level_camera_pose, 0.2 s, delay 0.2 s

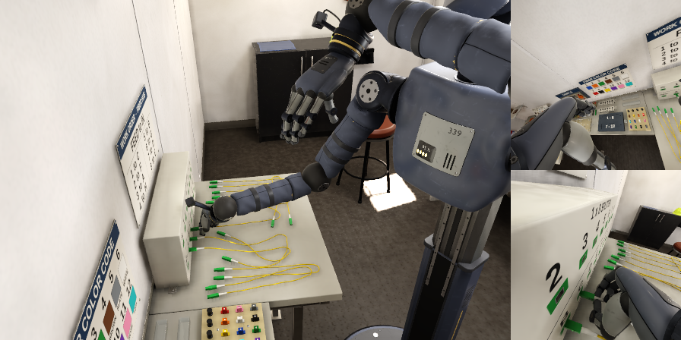R -228 852 984, -43 90 -4, -9 0 100, 0, tips 15 38 104, 19 53 107, 7 43 67, -10 40 59, -21 40 54. L 92 315 658, 0 100 0, 84 0 54, 96, tips 15 12 123, 21 -106 124, 4 -106 125, -13 -107 122, -28 -104 102. Base. Camera 1787, -2 53 85, 100 5 0
R443713496457590496491500600000t500500500i500500500m500500500r500500500l500500500 L523579415500600500584500554096t500500500i500500500m500500500r500500500l500500500 B500500500

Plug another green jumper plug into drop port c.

R440713495456590496491500600000t503509496i502490494m500501497r500502497l500502497 L522579414500600500584500554096
